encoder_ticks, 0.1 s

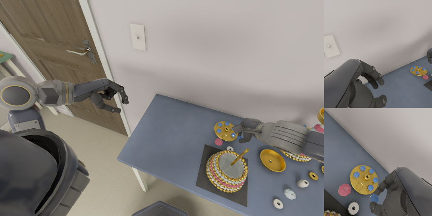R joints 49 99 -115 110 49 -46 75, 490 -170 102, 0 0 -100, 99 16 0, 6, tips 15 32 124, 16 61 125, 7 45 63, -10 42 56, -22 41 51. L joints 88 37 -34 127 93 -100 9, 342 262 282, 17 -54 -82, -94 17 -30, 19, tips 15 -30 124, 24 -64 125, 6 -64 125, -10 -40 66, -21 -40 59. Torso joints 590. Base. Camera 105 28 628, 60 23 -76, 36 -93 0
2602,3169,739,3304,2607,1522,2902,6,15,32,124,16,61,125,7,45,63,-10,42,56,-22,41,51,3050,2469,1661,3495,3102,906,2155,19,15,-30,124,24,-64,125,6,-64,125,-10,-40,66,-21,-40,59,590,0,0,2048

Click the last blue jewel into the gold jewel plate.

2566,3158,706,3234,2640,1622,2791,0,17,48,118,18,46,120,7,45,62,-11,42,56,-21,41,51,3050,2469,1662,3494,3103,906,2156,19,15,-30,124,24,-64,125,6,-64,125,-10,-40,66,-21,-40,58,590,0,0,2048
